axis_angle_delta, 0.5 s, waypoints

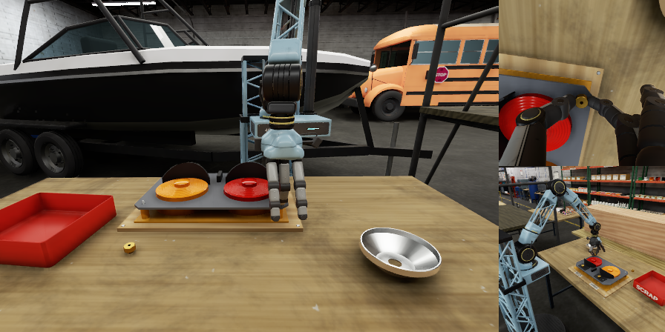R 681 -122 67, 1 0 -100, 100 -3 1, 18, tips 0 -22 175, 30 108 170, 0 19 177, -30 107 170. Base. Camera 1264 -262 341, -95 10 -31, 11 99 -1

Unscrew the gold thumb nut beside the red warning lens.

position: 0.0 0.0 0.1; rotation: 0.00 0.00 1.00 57.2; gripper: 0.3; thumb: 0.0 1.2 -0.4; index: 0.0 -0.9 0.5; middle: 0.0 -1.8 -0.7; ring: 0.0 -1.0 0.5
base: 0.0 0.0 0.0
